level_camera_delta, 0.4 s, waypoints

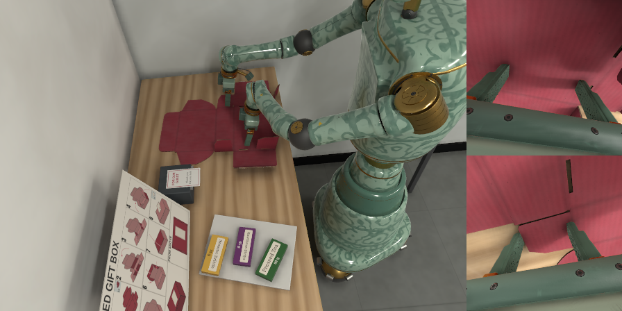R -110 1083 1185, -14 99 -5, -3 -5 -100, 66. L -33 1083 981, -22 98 0, 0 0 -100, 100. Base. Camera 1099, -6 78 62, 100 8 0

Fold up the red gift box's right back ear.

R499483493499500500499 L501508500500500499501 B500500500
